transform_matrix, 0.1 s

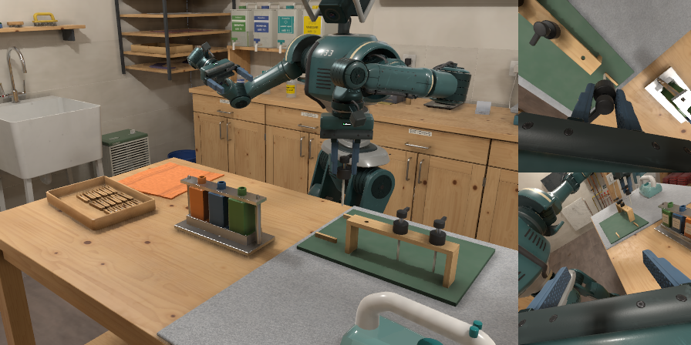R 393 -53 316, -36 88 -32, 93 31 -22, 110. L 347 570 216, 0 0 -100, 87 -49 0, 31. Base. Camera 883 1449 565, -33 -88 -33, -93 36 -1
right matrix: 0.092 0.927 -0.364 0.393 0.375 0.306 0.875 -0.053 0.923 -0.216 -0.319 0.316; gripper: 0.110
left matrix: 0.486 0.874 -0.004 0.347 0.874 -0.486 -0.001 0.570 -0.003 -0.003 -1.000 0.216; gripper: 0.031
base: 0.000 0.000 0.000

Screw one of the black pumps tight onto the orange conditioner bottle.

right matrix: 0.092 0.927 -0.364 0.393 0.374 0.307 0.875 -0.053 0.923 -0.216 -0.319 0.316
left matrix: 0.463 0.886 -0.004 0.384 0.886 -0.463 -0.001 0.532 -0.003 -0.003 -1.000 0.222; gripper: 0.022
